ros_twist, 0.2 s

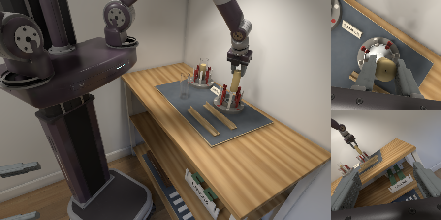R 258 -346 1019, 60 79 -7, 72 -58 -38, 94. L 476 513 1033, 6 42 -91, 99 -13 0, 35. Base. Camera 625 -408 1408, -42 70 -57, 85 52 2

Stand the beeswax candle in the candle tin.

right_twist: {linear: {x: -0.001, y: 0.002, z: 0.001}, angular: {x: 0.00, y: 0.00, z: 0.00}}
right_gripper: {position: 0.094}
left_twist: {linear: {x: -0.037, y: 0.039, z: -0.165}, angular: {x: 0.01, y: 0.01, z: 0.06}}
left_gripper: {position: 0.025}
cmd_vel: {linear: {x: 0.000, y: 0.000}, angular: {z: 0.00}}
